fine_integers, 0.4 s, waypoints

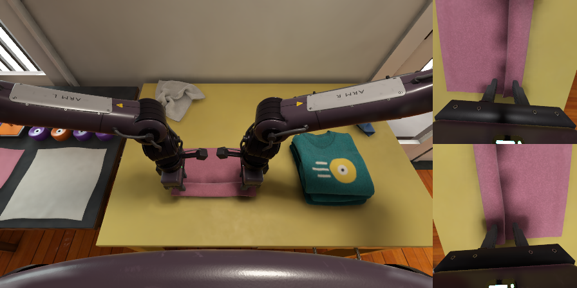R 392 -86 811, -2 10 -99, 100 0 -2, 33. L 388 106 811, -2 -11 -99, -100 0 2, 33. Base. Head 0 56. Camera 126 0 1417, 55 0 -83, 0 -100 0
39184,-8624,81115,-21607,-21610,-873,3310,38812,10649,81131,21573,-21592,951,3322,0,0,0,-4,9786

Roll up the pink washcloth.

39765,-8618,82971,-21665,-21665,-1183,3309,39517,10611,83014,21632,-21657,1100,3322,19,-3,0,-4,9783
